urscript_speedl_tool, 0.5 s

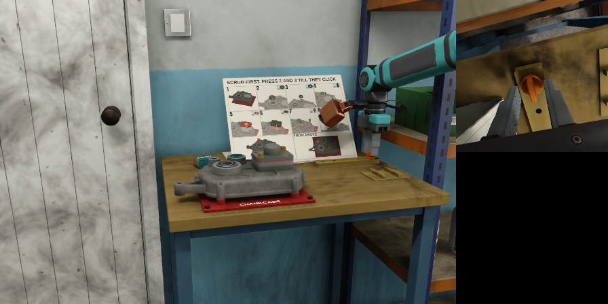R 448 321 1214, -1 100 0, 19 0 -98, 30. Camera 360, 0 25 97, 100 2 0

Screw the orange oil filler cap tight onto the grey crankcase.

speedl(in_tool([-0.001, 0.000, 0.002, 0.00, 0.00, 0.00]), a=5)
rq_move(185)
